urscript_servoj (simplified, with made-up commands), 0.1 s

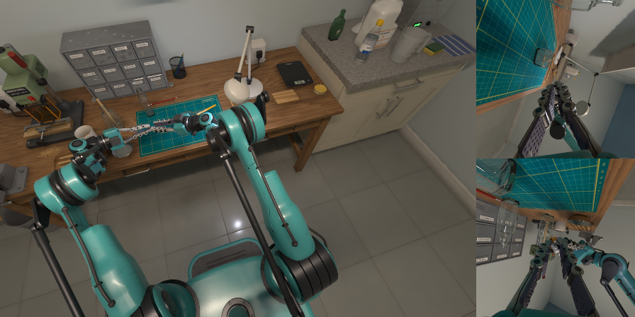R joints -9 66 147 71 56 102, 736 139 119, 43 86 -28, -89 45 2, 20. L joints 21 79 134 79 94 -150, 743 187 114, 29 -94 -18, 54 0 84, 7. Torso joints 133. Camera 42 -19 865, 49 -16 -86, -30 -95 0
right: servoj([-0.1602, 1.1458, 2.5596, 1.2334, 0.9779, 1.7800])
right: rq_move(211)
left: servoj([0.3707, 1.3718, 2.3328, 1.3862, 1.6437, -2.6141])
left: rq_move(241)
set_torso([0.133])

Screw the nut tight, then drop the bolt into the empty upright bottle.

right: servoj([-0.1539, 1.1377, 2.5681, 1.2351, 0.9838, 1.7782])
left: rq_move(254)
